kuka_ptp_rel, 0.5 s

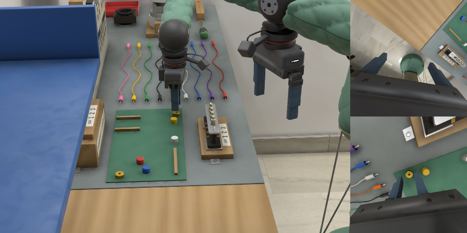R joints 113 60 -110 124 -80 84 -88, 632 -272 37, 0 0 -100, 51 86 0, 31. L joints 119 52 -92 115 -65 102 -115, 630 224 266, 0 0 -100, 0 -100 0, 110. Torso joints 458. Camera 1232 1108 790, -35 -81 -47, -91 41 -2

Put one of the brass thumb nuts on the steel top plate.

R: PTP_REL {A1 -1.07, A2 0.01, A3 -0.27, A4 0.14, A5 -1.11, A6 -0.75, A7 0.20}
